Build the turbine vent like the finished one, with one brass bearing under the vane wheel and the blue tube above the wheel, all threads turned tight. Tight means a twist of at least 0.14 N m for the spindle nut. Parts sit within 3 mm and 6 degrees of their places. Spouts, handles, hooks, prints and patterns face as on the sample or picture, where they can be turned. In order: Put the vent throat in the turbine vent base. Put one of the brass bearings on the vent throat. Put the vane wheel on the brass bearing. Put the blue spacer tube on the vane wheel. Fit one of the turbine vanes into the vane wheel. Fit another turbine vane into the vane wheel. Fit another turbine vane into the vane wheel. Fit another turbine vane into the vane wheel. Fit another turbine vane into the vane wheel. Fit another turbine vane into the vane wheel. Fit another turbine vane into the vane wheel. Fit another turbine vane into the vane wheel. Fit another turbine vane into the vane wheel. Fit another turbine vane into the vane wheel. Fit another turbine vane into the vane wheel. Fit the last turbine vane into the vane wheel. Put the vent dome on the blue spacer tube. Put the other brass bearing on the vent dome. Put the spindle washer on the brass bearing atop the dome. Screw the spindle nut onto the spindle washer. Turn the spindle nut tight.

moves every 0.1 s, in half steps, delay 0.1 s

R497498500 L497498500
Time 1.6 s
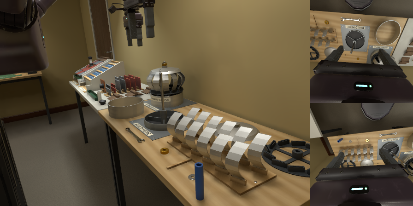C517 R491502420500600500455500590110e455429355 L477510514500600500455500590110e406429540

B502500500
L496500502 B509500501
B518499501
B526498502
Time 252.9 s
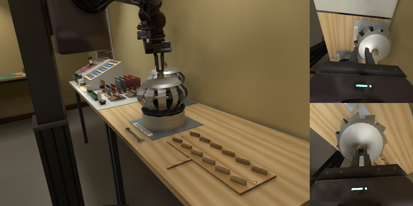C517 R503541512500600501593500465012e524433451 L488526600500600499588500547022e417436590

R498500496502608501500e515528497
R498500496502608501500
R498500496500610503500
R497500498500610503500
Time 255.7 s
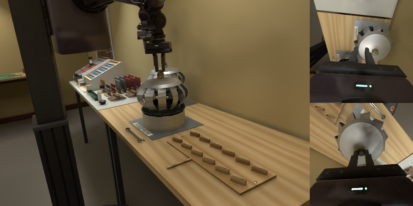C517 R503541512500600501401500516021e530444448 L488526599500600500589500547022e417436590

R498500496500394500500
R500498497500390500500
R500498497501390498500e483468509
R500498497501392498500
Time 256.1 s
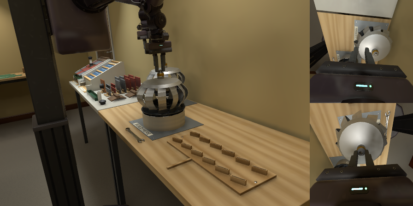C517 R503541512500600501421501439021e527437449 L488526599500600499588500547022e417436590

R498498496498392499500
R498500496500392497500
R498498499501390498500e480470510
R500498497500390500500
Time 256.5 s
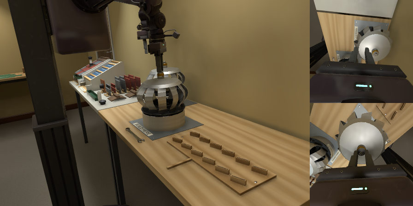C517 R502541512500600501493501400021e523431451 L488526599500600499589500547022e417436590

R500498497500392500500
R498500496500392500500e475472513
R500498497501390498500
R500498497501390498500
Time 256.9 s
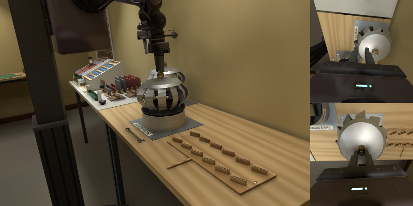C517 R503541512500600501569500428021e517424453 L488526599500600499589500547022e417436590

R498498496500392500500e472476514
R498500496500392500500
R500498497501390498500
R498498499501390498500
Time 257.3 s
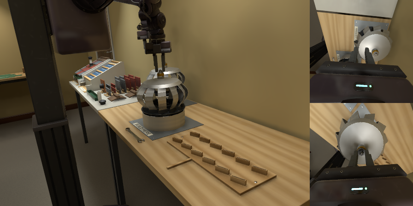C517 R503541512500600501600500503021e511419456 L488526599500600499589500547022e417437589

R500498497500392500500e484492511
R500500497500392500500e502504504
R500500497500390500500e499502504
R500498497501390498500e499502504
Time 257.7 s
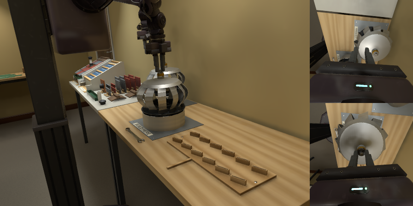C517 R503541512500600501565500576021e509417457 L488526599500600500589500547022e417436590

R500498497501396498500e506506502
R498500496500406500500e500504503
R497500498500426500500e499504504
R498498499501462498500
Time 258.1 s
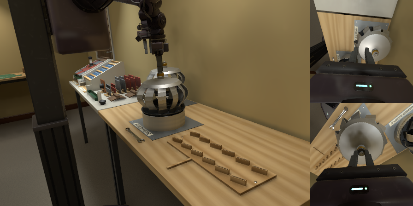C517 R502541512500600501501499600021e509417457 L488526599500600499589500547022e417436590

R500498497
hold
R500498497500500500479
hold
hold
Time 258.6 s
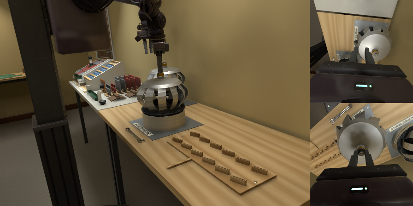C517 R503541512500600501496499600021e509417457 L488526599500600499589500547022e417436590

hold
hold
hold
R498500496500514500500
